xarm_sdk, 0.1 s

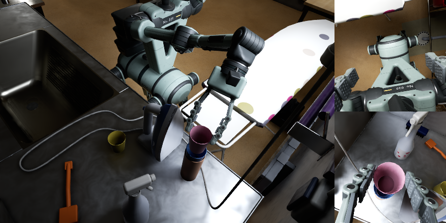R 716 -520 245, 15 -68 -72, -98 -21 0, 57. L 333 -10 316, 0 0 -100, 0 -100 0, 116. Camera 867 -852 715, -42 50 -76, 71 70 7
right.set_servo_cartesian([716.1, -520.2, 245.1, 179.7, -43.9, -77.5])
right.set_gripper_position(417)
left.set_servo_cartesian([333.4, -9.5, 316.3, 179.9, 0.0, 0.0])
left.set_gripper_position(850)

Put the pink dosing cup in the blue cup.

right.set_servo_cartesian([716.2, -517.2, 222.7, 179.9, -43.9, -77.8])
right.set_gripper_position(392)
left.set_servo_cartesian([333.5, -9.5, 316.3, 179.9, 0.0, 0.0])
